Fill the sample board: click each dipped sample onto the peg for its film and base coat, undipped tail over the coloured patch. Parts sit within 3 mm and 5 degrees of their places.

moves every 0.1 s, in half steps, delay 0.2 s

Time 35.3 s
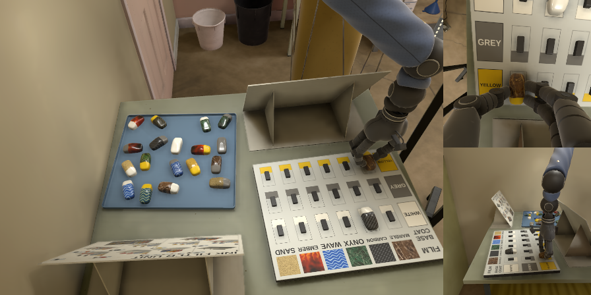C552 R599706396495600500401495489023t500477676i515522678m485523678e523558436

hold
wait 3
R499502502500502500500
R498508501500504500500
R498514501
R501514502
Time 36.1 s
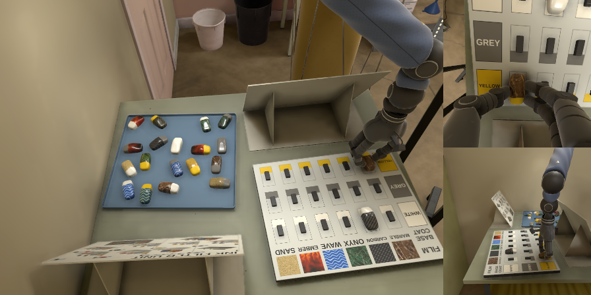C552 R598707396495600500401495490023t500477676i515522678m485523678e523559436

R501516502
R501524502
R501528502
R499528502
R500518500e509508496
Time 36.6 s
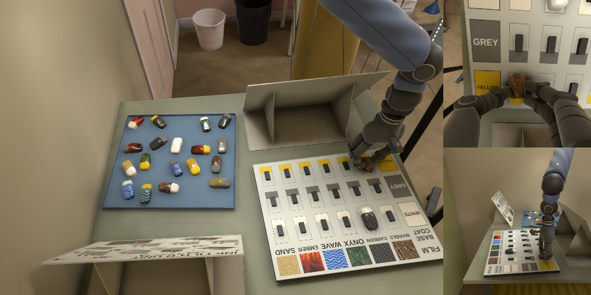C552 R598709396496600500401496491023t500478675i515523678m485523678e523561436

R499506502
R499498502
R499494502
R499492502
hold
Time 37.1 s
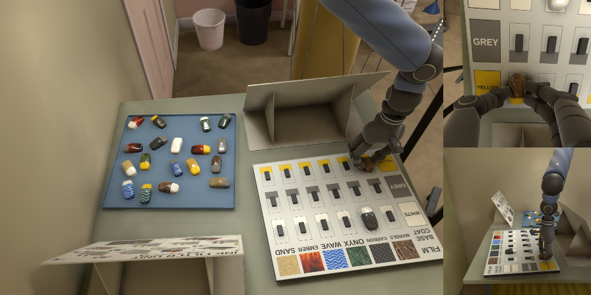C552 R598709396496600500401496491023t500478675i515523678m485523678e523560436

hold
R502496501t500513495i500489497m500490497
R502498501t500501500i500500499m500501500
Rt500499500i500501500m500501500
Rt500498500i500503500m500503500
R500494500t500497500i500503500m500503500
R499484502t500494500i500506500m500505500
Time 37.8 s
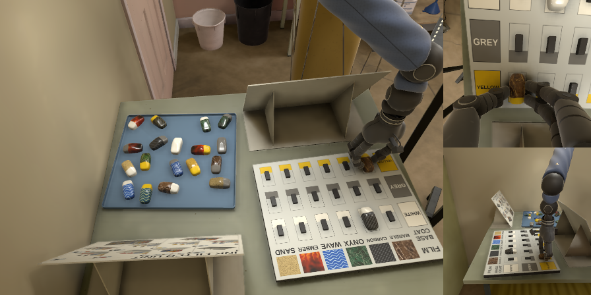C552 R598709396496600500401496491026t500476676i515524678m485525678e523560436

R501468502t500493500
R499456504t500495500m500503500
R481462503500502500500
R458476503
R432486504500504500500
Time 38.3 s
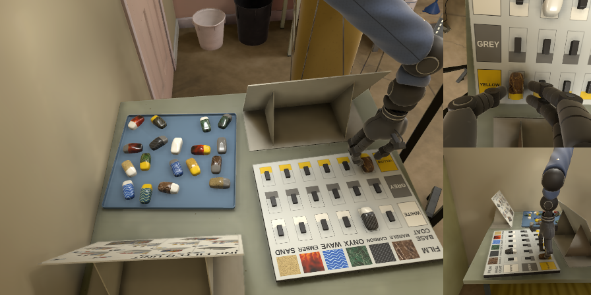C552 R598703396495600500401495491039t500468676i515530678m485530678e521556437

R416490504500504500500e415520531
R403494505500504500500e403530538
R398498507500504500500e412516540
R398498507500504500500e420502542
R401496506500504500500e415520547
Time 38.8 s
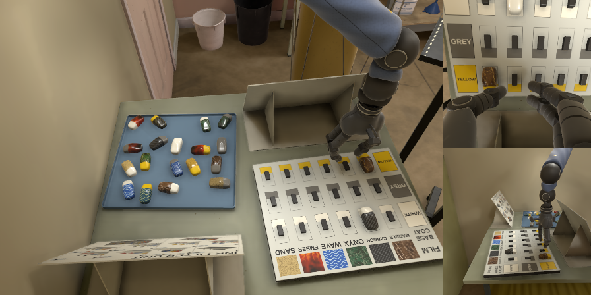C552 R578700397496600500400496494040t500468676i515530678m485530678e502557444

R401496506500506500500e411532552
R396498507500506500500e419526553
R395498504500504500500e430510551
R397496505500504500500e439504550
R401496506500504500500e433520556
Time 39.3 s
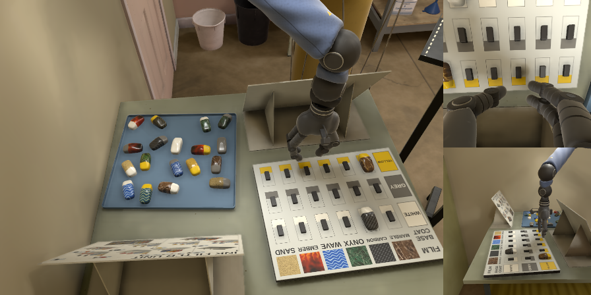C552 R550700398497600500400497499040t500468676i515530678m485530678e479561458

R401496506500504500500e432536558
R396498507500504500500e439526558
R395498504500504500500e448510554
R397498505500504500500e455508550
R399496505500504500500e460506547
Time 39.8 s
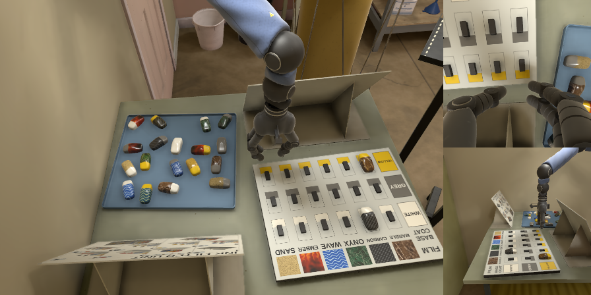C552 R521700399499600500400499502040t500468676i515530678m485530678e461565474

R398500507500504500500e466508542
R401504506500504500500e468510541
R415510506500504500500e478512529
R434516505499504502500
R458518503499504502500
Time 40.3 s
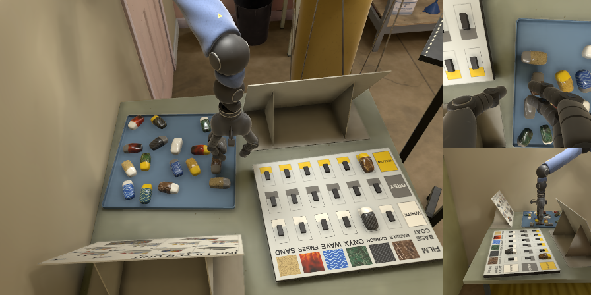C552 R493700401500600500400500506040t500468676i515530678m485530678e450566488

R479518502
R495510503498502499500
R501506502
hold
hold
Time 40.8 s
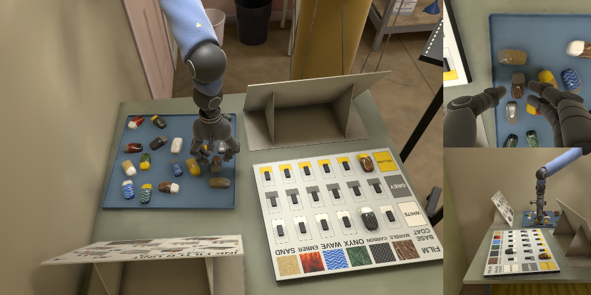C552 R482706401500600500400500509040t500468676i515531678m485530678e447569491

hold
R499508502500498500500
R498520501500496500500
R498524501
R499520502
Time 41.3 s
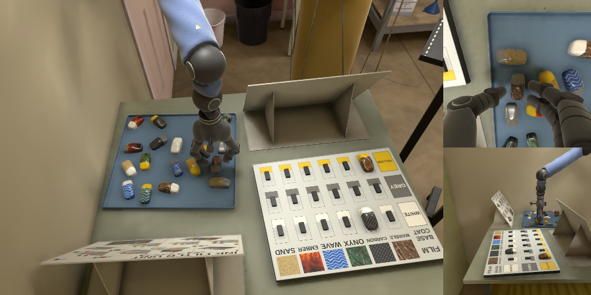C552 R482708401500600500400500508040t500468676i515531678m485530678e447569491

R501514502
R503508503
hold
hold
hold
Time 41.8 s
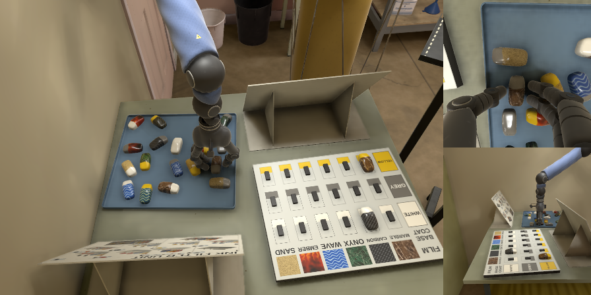C552 R481713401500600500400500507040t500468676i515531678m485530678e448572489

Rt500504501i500495500m500495500
hold
Rt500504500i500495500m500495500
Rt500506500i500495500m500495500
Rt500506500i500495500m500495500
Rt500505500i500495500m500495500
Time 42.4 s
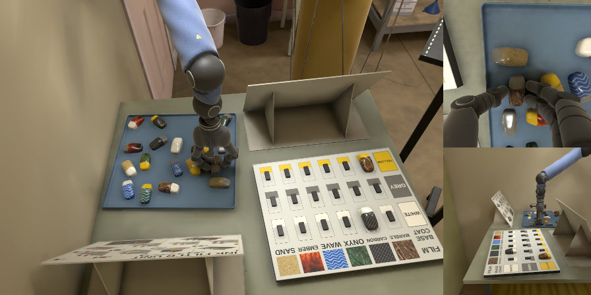C552 R481713401500600500400500507030t500472677i515525678m485525678e448572489

Rt500505499i500496499m500496499
Rt500515494i500489496m500489496
Rt500524490i500482493m500482493
Rt500527488i500479492m500479492
R501494502t500527488i500478492m500478492
R501486502
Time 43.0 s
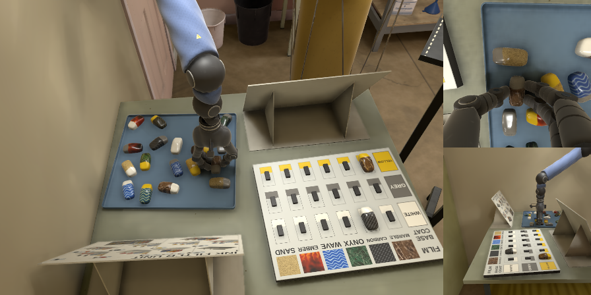C552 R481713401500600500400500507024t500476676i515523678m485522678e448572489

R502474501
R504460501
R515454500499512502500
R536452495501536502500e513486483
R561460488501556502500e524494467
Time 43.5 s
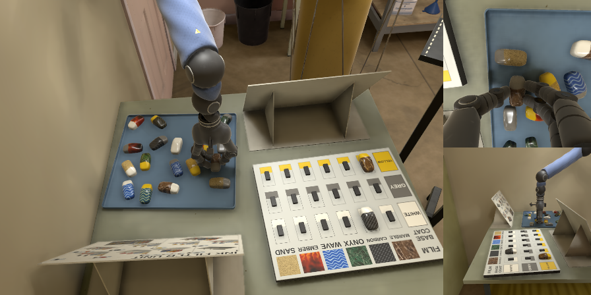C552 R482708401500600500400500507023t500477676i515522678m485522678e447570491

R584470482501566502500e531504457
R597484479502568501500e540510447
R605492479500568500500e547510440
R610496478500568500500
R610496478500568500500
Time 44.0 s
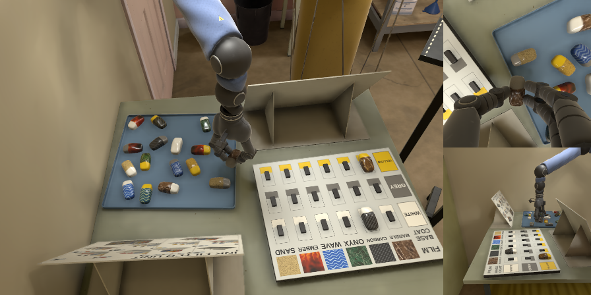C552 R499700397499600501416499554023t500477676i515522678m485522678e453568483

R612496479502570501500
R610496476502570501500
R608498478500568500500e561518442
R608498478500568500500
R610496478500570500500
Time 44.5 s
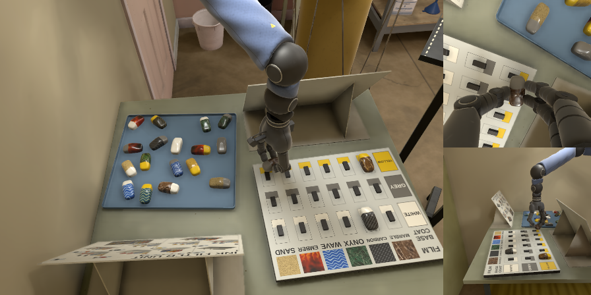C552 R528700390499600502466498594023t500477676i515522678m485522678e467573467

R610498478502570501500e571514445
R608496476500568500500
R608496478500568500500
R610496478501570498500
R610498478501570498500
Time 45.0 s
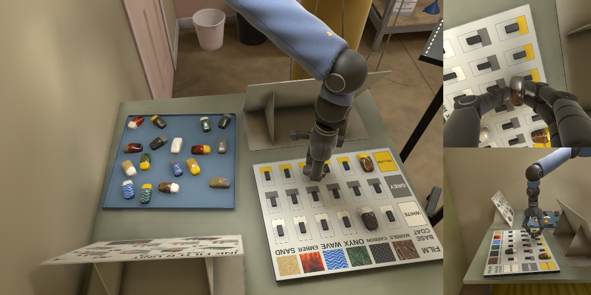C552 R557700383501600503530497596023t500477676i515522678m485522678e485576452

R610498478500570500500e590478452
R610500478500568500500e592478453
R601498480500568500500e575516467
R580508489501568498500
R555504488499562498500
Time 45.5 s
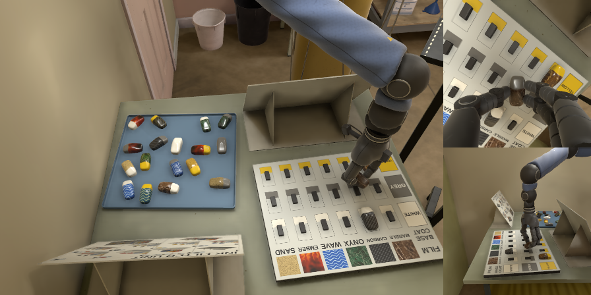C552 R587699376503600502582496558023t500477676i515522678m485522678e507577440

R531508494498548499500e530494488
R517504498500530500500
R510498503
hold
R499498502498500499500
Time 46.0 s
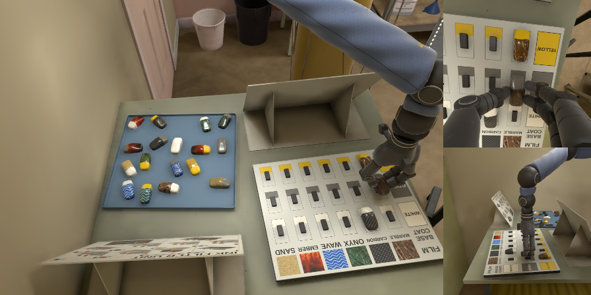C552 R601702373504600501599495512023t500477676i515522678m485522678e517580436

hold
hold
R501498502500500500500
hold
hold
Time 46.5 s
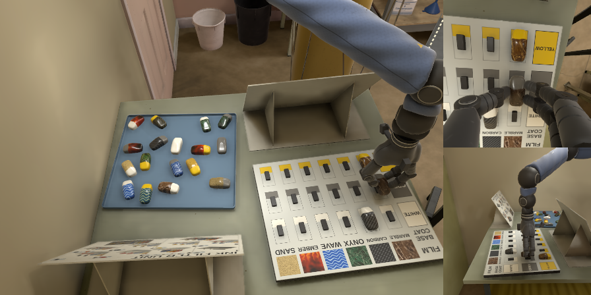C552 R601702373505600500599495511023t500477676i515522678m485522678e517580436

R501498502t500525489i500478491m500478491
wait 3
R500510506500502500500
R500522508500504500500
R500524506
R501518502
R503516503
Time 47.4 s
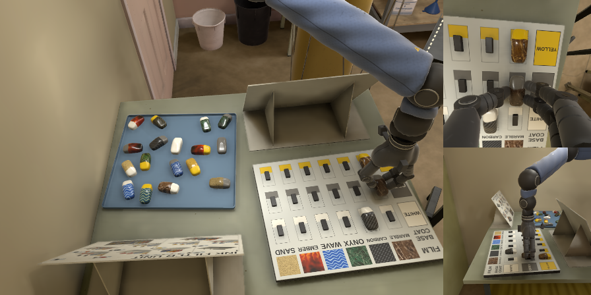C552 R600706374505600501599495509023t500477676i515522678m485522678e516583437

R501516502
R501518502
R501526502
R499532502t500526489i500479492m500479492
R499532502
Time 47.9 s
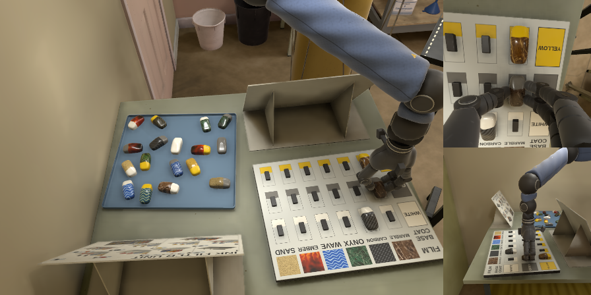C552 R600709374505600500599495510023t500477676i515522678m485522678e517585437

R499520502
R501508502
R501502502
R501496502e502492499
R501494502e502494499
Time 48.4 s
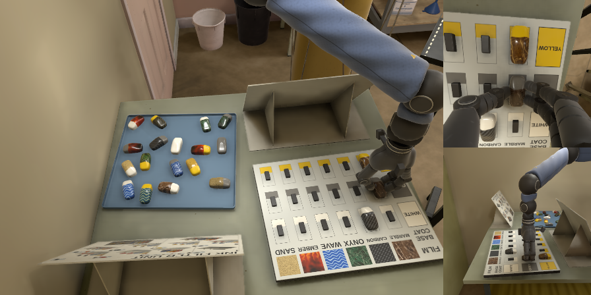C552 R600709374505600500599495510023t500477675i515523678m485522678e517586437

hold
hold
hold
hold
hold
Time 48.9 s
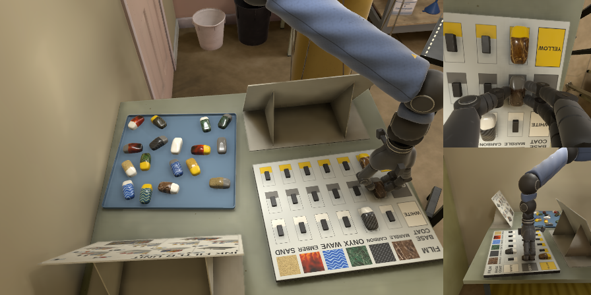C552 R600709374505600500599495509023t500477676i515523678m485522678e517584436

R502494501
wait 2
R502496501t500513495i500489496m500489496
R502498501t500500499i500499500m500499500
Rt500499500i500501500m500501500
Rt500498500i500503500m500503500
R501494502t500497500i500504500m500504500
R501484502t500494500i500506500m500507500
R501468502t500494501m500505500
R499456504i500503500
R480462505
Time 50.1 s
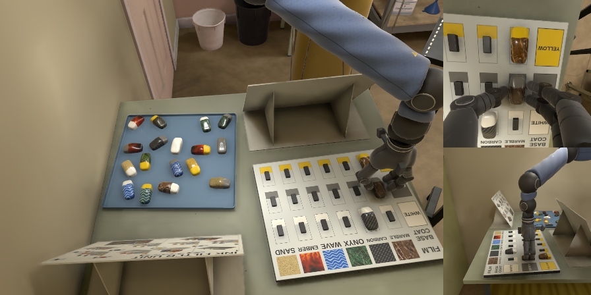C552 R600706374505600500599495509037t500470676i515530678m485530678e516583437

R456478509501498502500
R431490510e455492521
R411492513500498500500e435488524
R400494516500496500500
R397498520
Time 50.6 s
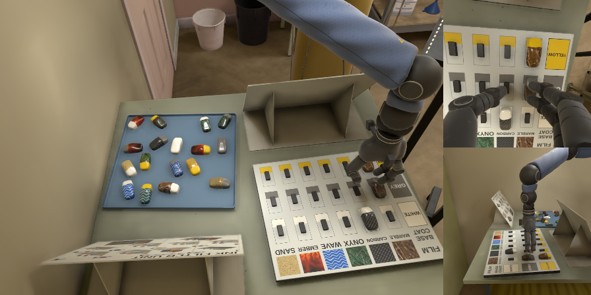C552 R588700375504600501599496510040t500469677i515531678m485531678e509579440

R396492517499498502500
R396498523e431492541
R398498524499498502500
R398496526499496502500
R398498532
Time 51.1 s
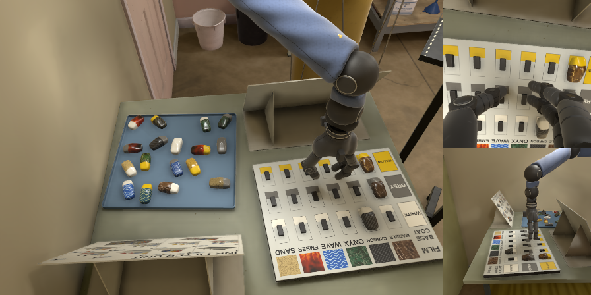C552 R557700381504600500599496513040t500469677i515531678m485531678e483575454

R397496534501498502500
R399496537501498502500e440494552
R400496539499498502500e441494556
R402496546499496502500e437500564
R405496551e441502565
